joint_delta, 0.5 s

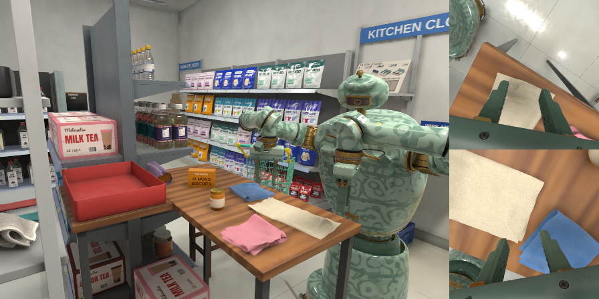R joints 128 28 -91 96 -114 116 -11, 565 -108 84, 0 0 -100, 65 -76 0, 45. L joints 130 40 -92 108 145 -116 37, 532 164 82, 0 0 -100, 94 34 0, 45. Torso joints 107. Base. Camera 1204 545 374, -57 -80 -20, -82 58 2

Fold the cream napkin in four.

R500501500500500500499500 L520486467495491536615497 B500500500
